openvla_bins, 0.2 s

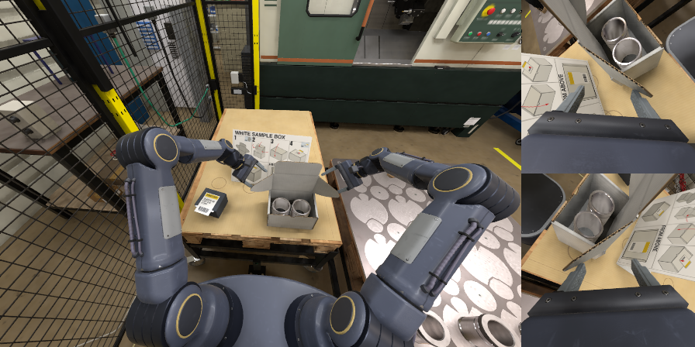R 309 44 783, -62 43 66, -38 -90 23, 85. L -8 24 802, 63 51 58, -52 84 -17, 86. Base. Head 5 48. Camera 952, 0 -67 -75

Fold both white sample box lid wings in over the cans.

115 136 117 128 128 128 196 139 137 115 128 128 128 200 128 128 128 128 128
